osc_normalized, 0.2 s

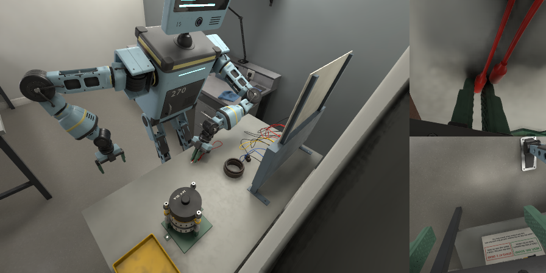R 31 -448 717, -1 2 -100, 0 100 2, 110. L 316 -110 767, 5 -57 -82, 100 8 0, 11. Base. Camera 813 -608 1563, -50 56 -66, 70 71 9

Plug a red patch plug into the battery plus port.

[0.000, 0.000, 0.000, 0.000, 0.000, 0.000, -1.00, -0.005, 0.002, 0.272, -0.003, 0.001, 0.106, 0.99, 0.000, 0.000, 0.000]
